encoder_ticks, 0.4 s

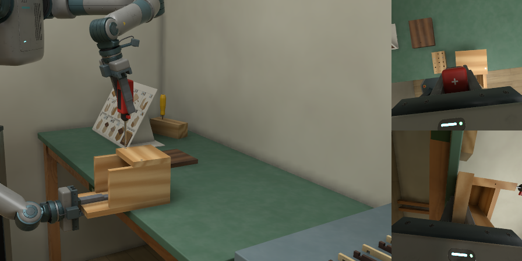R joints -19 14 -3 78 140 -46 134, 447 -197 9, 81 59 0, 0 0 100, 18. L joints 93 -4 -105 106 79 -89 150, 473 -96 291, 23 17 -96, 62 -78 1, 42. Torso joints 880. Base. Camera 812 -1563 599, -8 97 -25, 100 9 3
1832,2208,2011,2939,3638,1524,3575,18,3105,2000,855,3259,2952,1035,3758,42,880,0,0,2048

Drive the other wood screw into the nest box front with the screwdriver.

1836,2210,2009,2937,3639,1515,3576,0,3094,2002,843,3258,2940,1045,3751,31,880,0,0,2048
